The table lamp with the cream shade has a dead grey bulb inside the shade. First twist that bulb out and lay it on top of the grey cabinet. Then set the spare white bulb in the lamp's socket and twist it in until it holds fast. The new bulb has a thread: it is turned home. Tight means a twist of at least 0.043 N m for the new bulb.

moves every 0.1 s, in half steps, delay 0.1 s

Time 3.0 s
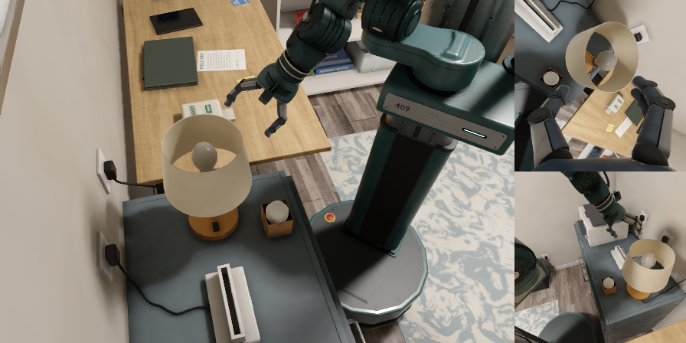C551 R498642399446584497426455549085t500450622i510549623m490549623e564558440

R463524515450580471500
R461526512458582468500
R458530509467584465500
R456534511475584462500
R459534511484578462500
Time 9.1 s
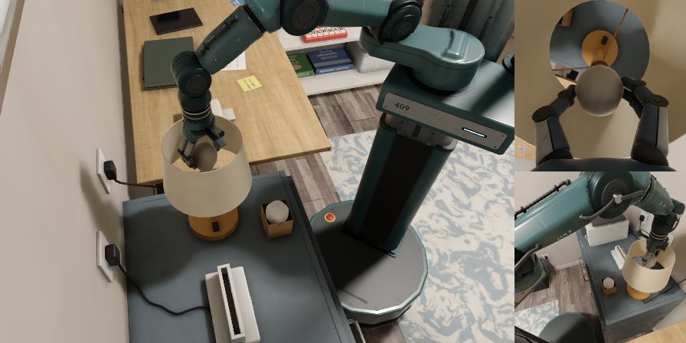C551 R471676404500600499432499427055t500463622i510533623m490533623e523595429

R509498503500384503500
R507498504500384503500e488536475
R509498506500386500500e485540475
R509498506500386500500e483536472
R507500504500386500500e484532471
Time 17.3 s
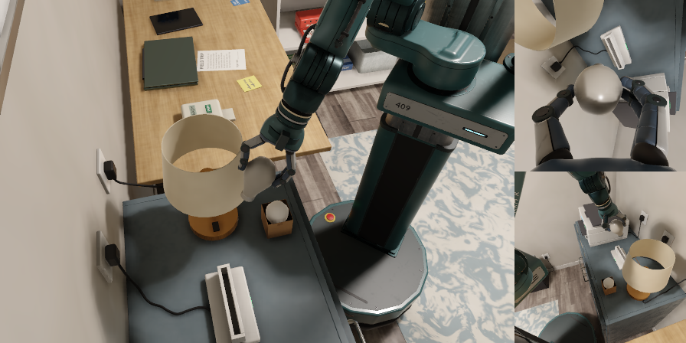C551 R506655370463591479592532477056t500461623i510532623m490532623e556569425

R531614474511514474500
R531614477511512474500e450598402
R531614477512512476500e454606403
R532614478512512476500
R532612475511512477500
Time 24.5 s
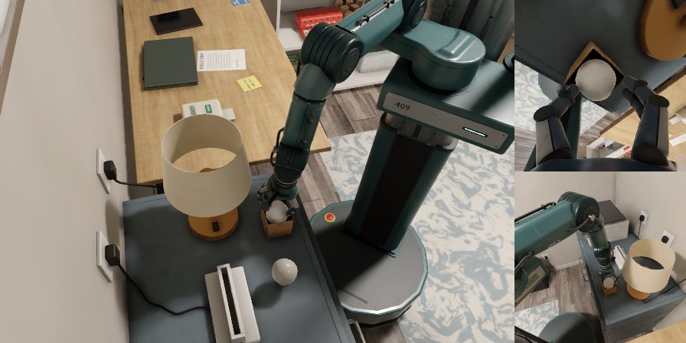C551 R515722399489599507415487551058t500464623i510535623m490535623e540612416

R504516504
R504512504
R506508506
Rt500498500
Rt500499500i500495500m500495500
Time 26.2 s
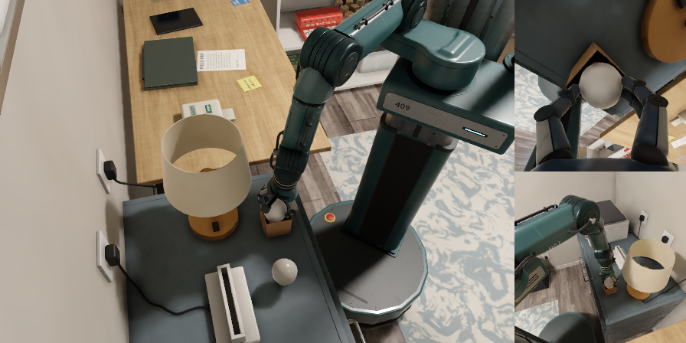C551 R515723399489599507415487551053t500466622i510533623m490533623e540614416

hold
R504496504
hold
hold
R504484504
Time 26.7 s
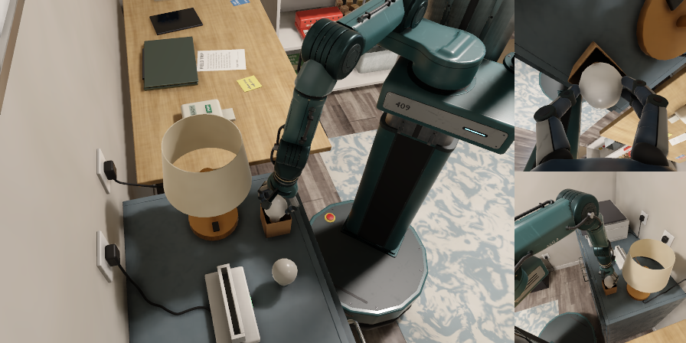C551 R515720399489599507415487551053t500466622i510533623m490534623e540610416

R504464504
R504442504500498500500
R504426504500494500500
R503414503500484503500
R503408503500470503500
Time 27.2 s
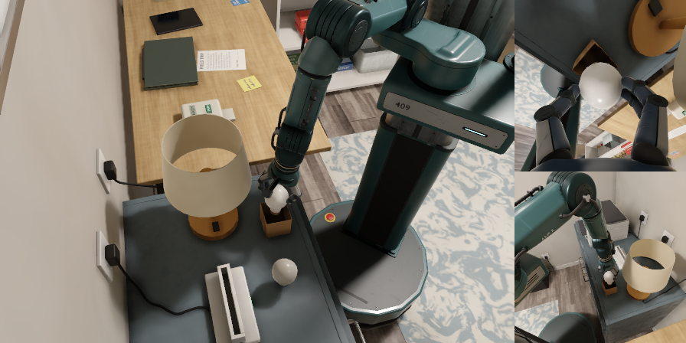C551 R515706399488599506413487548053t500466622i510533623m490534623e541599418

R504394504501446504500
R504382504503424508500
R504374504504410513500
R504370504507404513500
R503370503510402515500
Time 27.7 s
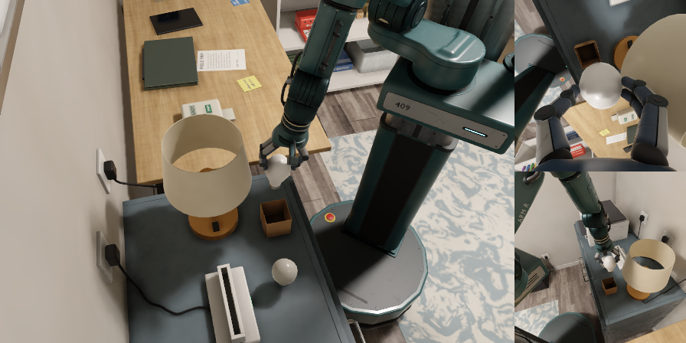C551 R515676399479598498403479489053t500466622i510533623m490534623e550574427

R497374503513402518500
R489390503517404519500
R479410505522404521500
R466428506526404525500
R459440508530404526500
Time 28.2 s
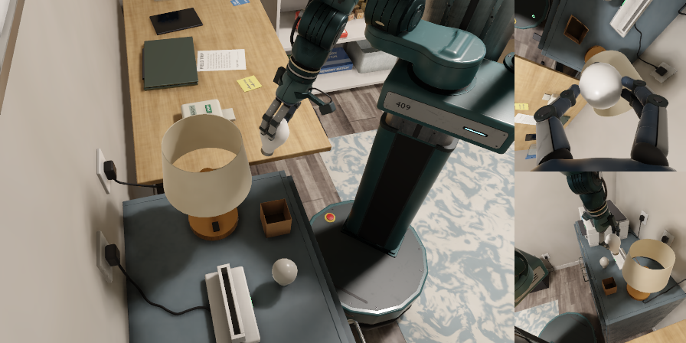C551 R512647399469594489452474416053t500466622i510533623m490534623e564558442

R453448508533406526500
R449456509537406525500
R444464509541404520500
R437472511543404513500
R429484510540408499500
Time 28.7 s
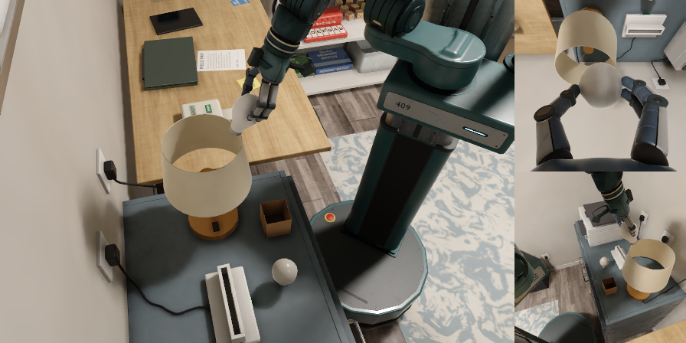C551 R497634401461591488538504408053t500466622i510533623m490534623e565557446

R427498510537414488500
R422518511531420474500
R424538513526424464500
R437560511518438461500e357614423
R455580509512454464500e374626429
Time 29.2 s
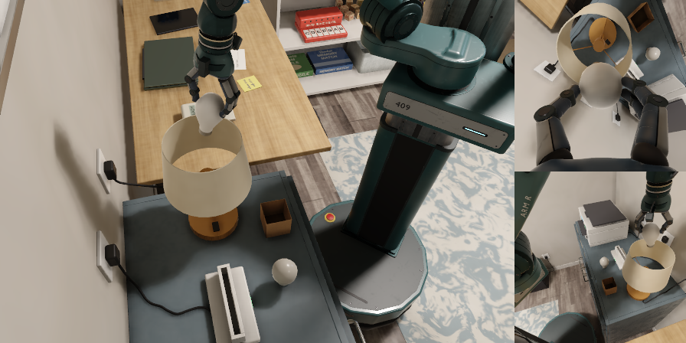C551 R477638404490599493592507461053t500467622i510533623m490534623e542567436

R479584507507474473500e404614438
R497578506504490484500
R507564504503498491500
R509550503501498493500
R506538503500500494500
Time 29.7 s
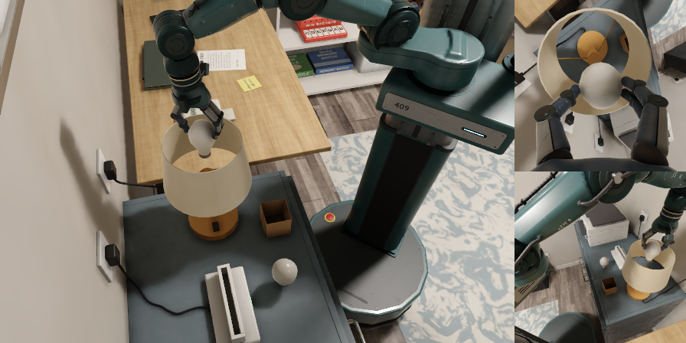C551 R472658404511599498597489476053t500467622i510533623m490534623e523587429

R507530504501500496500
R510518504
R511510503
hold
hold
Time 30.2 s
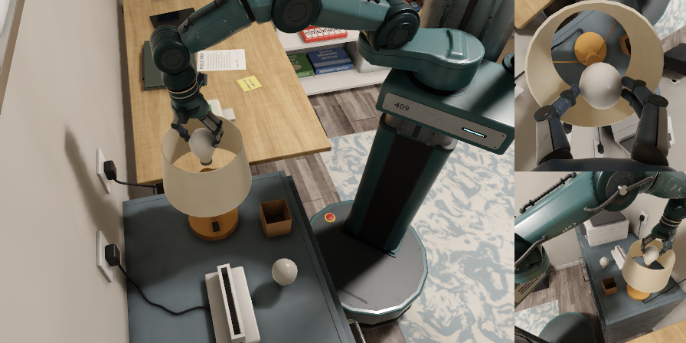C551 R471663404514599499596486477053t500467622i510533623m490534623e520592428

hold
R510508504499500501500
R510518504499498501500
R510530504497498503500
R511534503497498503500
R510532504
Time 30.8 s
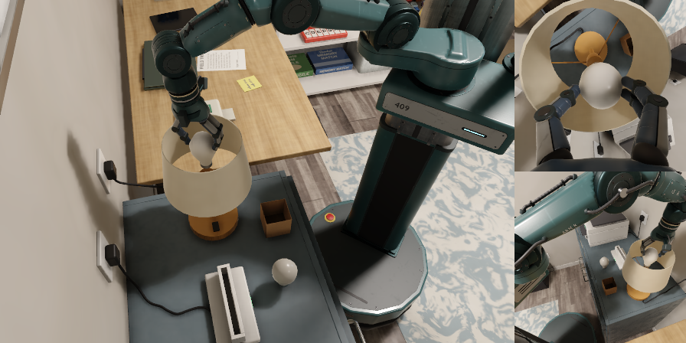C551 R471667404513599498597487478053t500467622i510533623m490534623e520593428

R510528504
R510520504
R511514503500504500500
R511508505500532500500
R513504507499564501500
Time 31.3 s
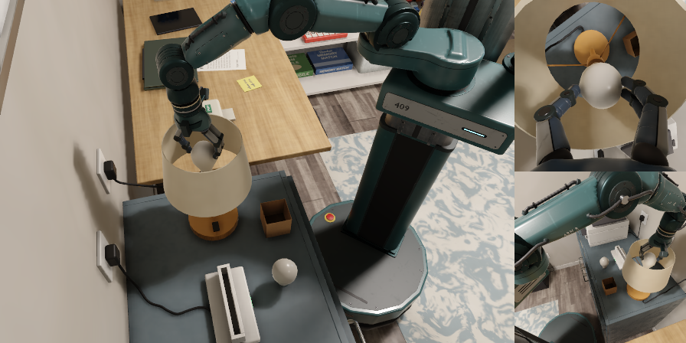C551 R471673404513599497596487477052t500467622i510533623m490533623e519596428

R513504507499588501500
R513504507500598500500
R511504505500602500500e497510486
R511504505500604500500
R511504505499604499500
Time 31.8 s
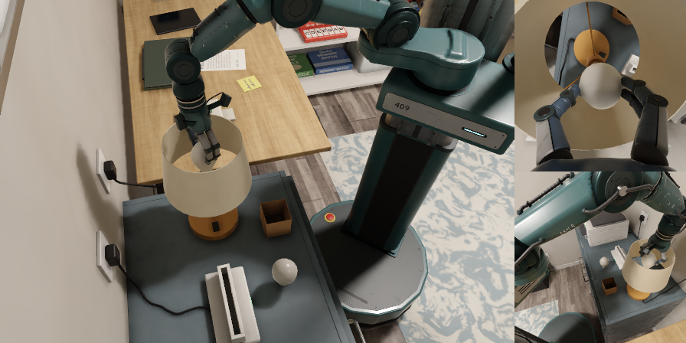C551 R471673404507599489555487417052t500466622i510533623m490533623e521591431

R511504503499604499500
R511504503500604500500
R511504503500602500500
R510504501499602499500
R510504501499604499500
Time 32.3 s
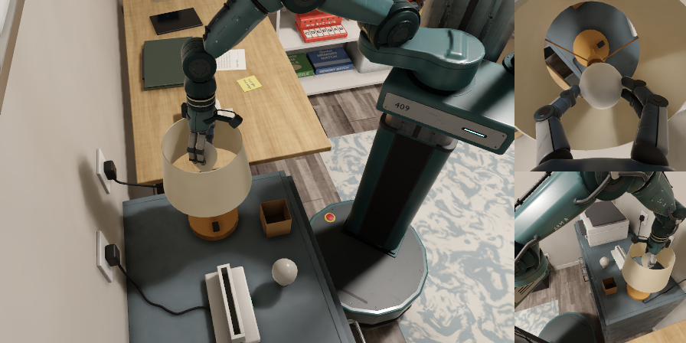C551 R472674405495599487466486407052t500467622i510533623m490533623e524584431

R508504500499604499500
R508504500499604499500
R507504498500604500500
R507504498500602500500e489522451
R506504500499602499500
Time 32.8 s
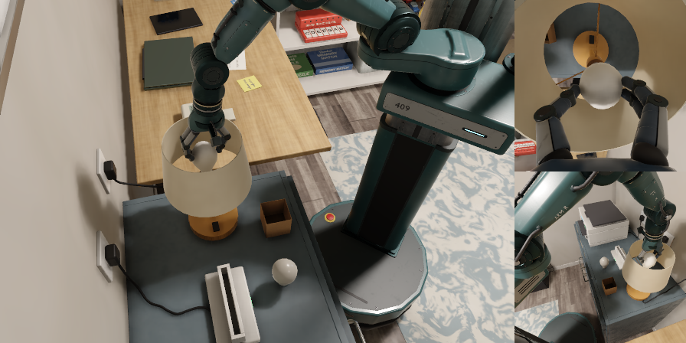C551 R472674404486599495405486473052t500467622i510533623m490534623e526580426

R504504501499604499500
R506504500499604499500
R506504500499604499500
R504504501500604497500
R503504503500604497500
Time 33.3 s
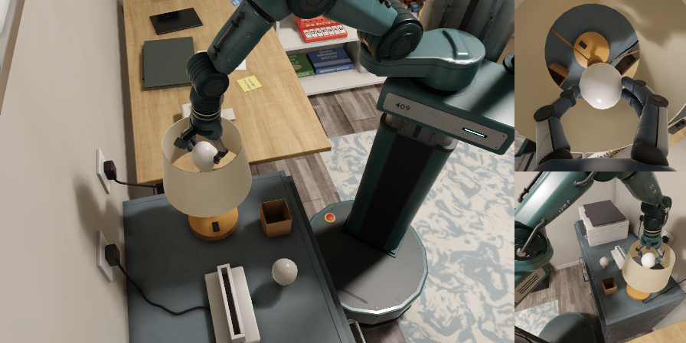C551 R472674403488599506422487561052t500467622i510533623m490534623e525581419

R504504504500604500500
R504504504500602500500
R506504506499602499500
R506504506499604499500
R506504506499604499500
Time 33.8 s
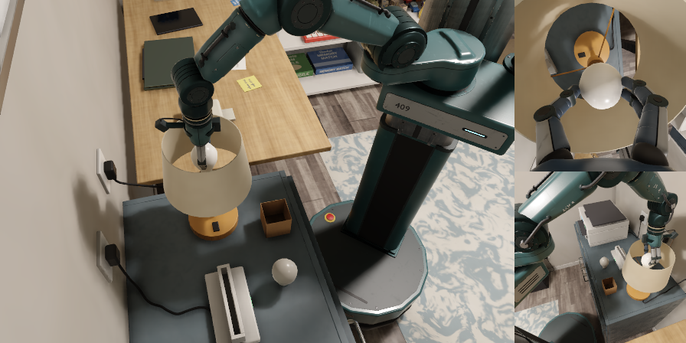C551 R472674403499599513502487599052t500467622i510533623m490533623e522585415

R507502507497602500500
R509502508497596500500
R509504508499582499500t500510499i500493500m500493500
R510504507500550500500t500503500i500498500m500498500
Rt500499500i500501500m500501500
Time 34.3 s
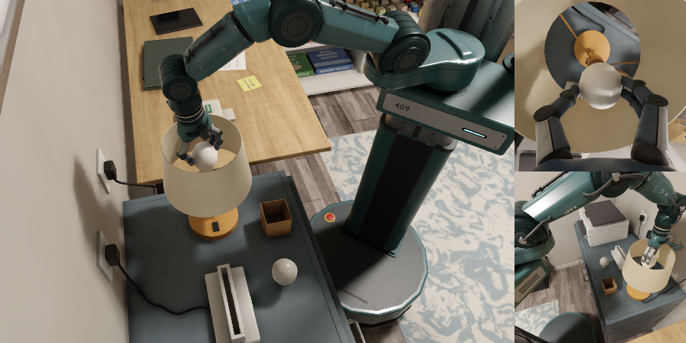C551 R471674404509599508577488563052t500466622i510533623m490533623e520591415

Rt500498500i500503500m500502500
R510502504t500498500i500504500m500504500
Rt500497500i500505500m500505500
Rt500491500i500508500m500509500
Rt500493500m500507500
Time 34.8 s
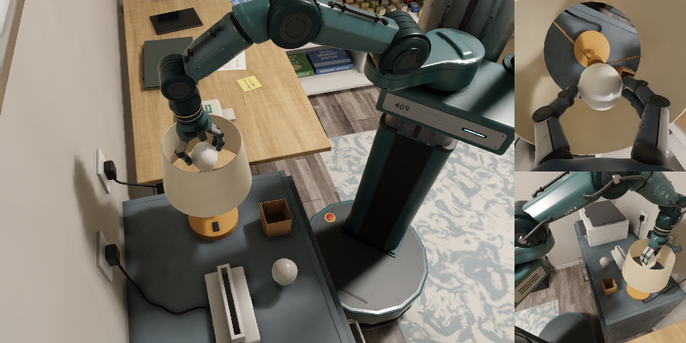C551 R471674404510599507582488556059t500463622i510536623m490537623e519591415

hold
R510500504
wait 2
R510500504500498500500
R510500504497482500500
R510502504494462500500
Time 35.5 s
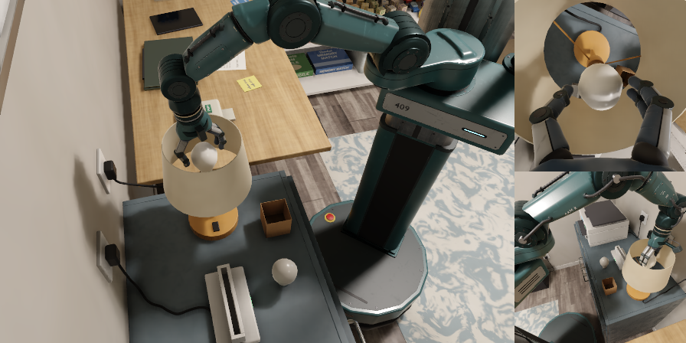C551 R471674404510599508581488558073t500456622i510543623m490543623e519591415

R510502504492440500500e491526492
R510504504490420502500e490522496
R510504507489412503500
R510504507490410502500
R510504504492410503500
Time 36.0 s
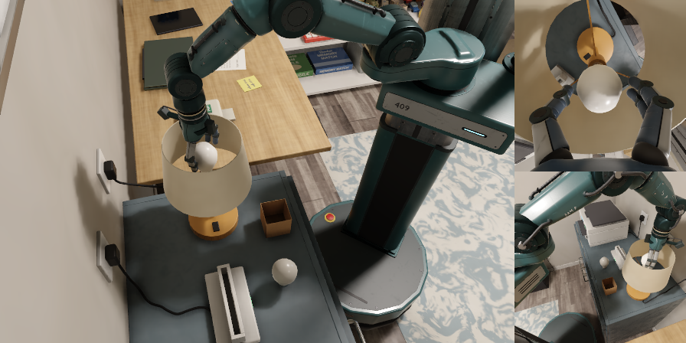C551 R471675404505600504529494595073t500456622i510543623m490543623e520588418

R509502503493410504500
R509502506493410504500
R509504506493412504500
R507504504496428504500
R507502504497448503500
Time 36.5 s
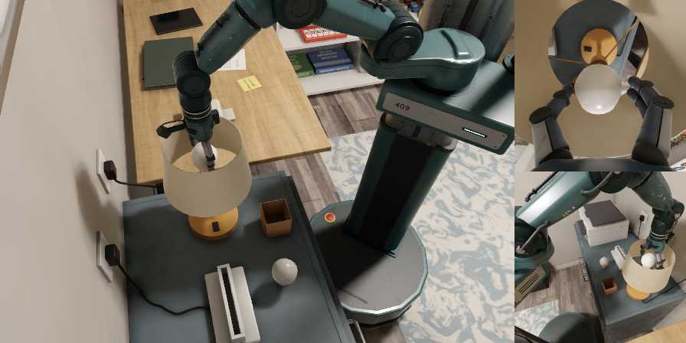C551 R471676405499600500451499587073t500456622i510543623m490543623e521585421

R509500503499472501500
hold
hold
hold
Rt500508500i500495500m500495500
hold
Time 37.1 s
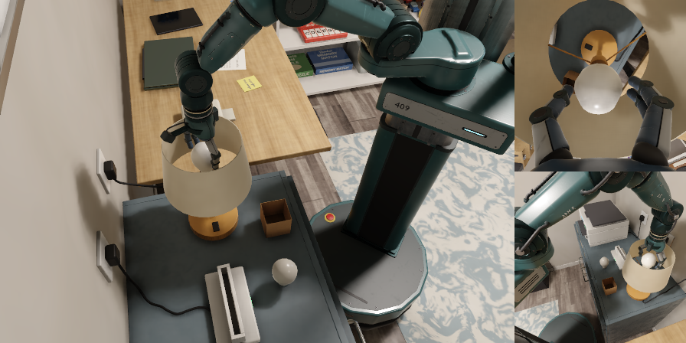C551 R472676405499600500437499577073t500456622i510543623m490543623e521585422

Rt500506500i500495500m500495500
Rt500497500i500495500m500495500
R506500503i500495500m500495500
Ri500495500m500495500
Ri500495500m500495500
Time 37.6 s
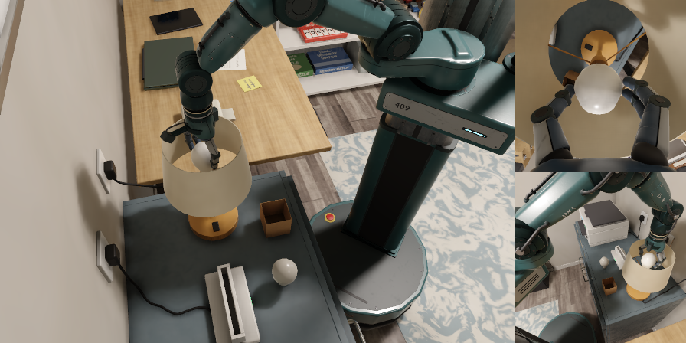C551 R471676404499600500437499578063t500459622i510535623m490536623e521585422

Ri500495500m500495500
Ri500495500m500495500
Ri500500501m500495500
Rt500503500i500499500m500499500
Rt500506500i500497500m500498500
hold
Rm500497500
R509500503500518500500i500496499
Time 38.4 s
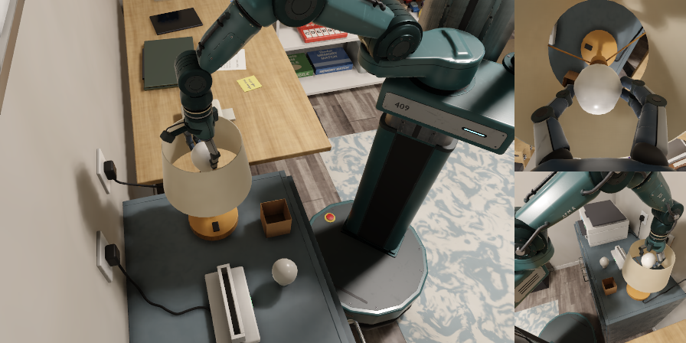C551 R471676405499600500437499578057t500461622i510532623m490531623e521585422

R509500503499556499500m500496499
R509502503499588499500
R510502501501606499500
R510500501501612499500
R509500503500616500500
